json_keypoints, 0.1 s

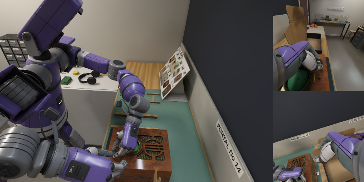R 420 -390 1254, 35 62 -71, 87 -50 -1, 17, tips 15 24 125, 15 69 126, 6 44 74, -10 40 66. L 380 -247 1059, -56 -18 -81, -30 95 0, 8, tips 15 -30 124, 16 -61 125, 6 -45 63, -10 -43 56. Base. Camera 483 -619 1641, -5 81 -58, 100 7 2
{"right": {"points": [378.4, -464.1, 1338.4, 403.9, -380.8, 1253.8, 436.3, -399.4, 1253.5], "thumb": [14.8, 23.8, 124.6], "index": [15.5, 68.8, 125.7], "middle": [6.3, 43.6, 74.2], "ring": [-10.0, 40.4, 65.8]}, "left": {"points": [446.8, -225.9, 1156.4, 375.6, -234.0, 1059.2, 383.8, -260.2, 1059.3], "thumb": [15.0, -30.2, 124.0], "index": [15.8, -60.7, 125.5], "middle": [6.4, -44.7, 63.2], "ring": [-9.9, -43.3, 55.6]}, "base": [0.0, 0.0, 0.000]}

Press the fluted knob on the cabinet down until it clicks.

{"right": {"points": [378.2, -464.1, 1338.7, 403.6, -380.8, 1254.0, 436.1, -399.4, 1253.8], "thumb": [15.2, 23.8, 124.7], "index": [15.3, 69.0, 125.7], "ring": [-10.0, 40.4, 65.9]}, "left": {"points": [446.9, -226.0, 1156.5, 376.7, -237.5, 1059.3, 382.7, -256.6, 1059.3], "thumb": [15.0, -29.2, 124.0], "index": [15.8, -59.7, 125.5], "middle": [6.3, -44.3, 63.4], "ring": [-9.9, -43.4, 55.6]}, "base": [0.0, 0.1, 0.000]}
